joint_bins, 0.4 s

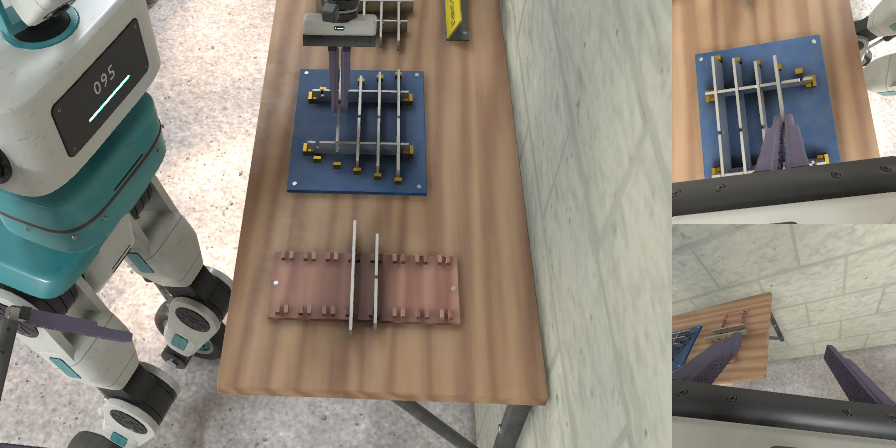R joints -21 46 66 136 -82 87 14, 360 -360 1076, 72 42 -55, 24 -89 -38, 128. L joints 48 101 -64 120 -72 59 -57, 334 373 883, 13 -36 -92, -94 -35 0, 5. Torso joints 351. Base. Camera 781 -628 1921, -26 56 -79, 92 40 -2

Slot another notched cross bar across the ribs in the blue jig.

128 128 128 128 128 128 128 255 123 125 123 126 124 120 126 0 128 128 128 128
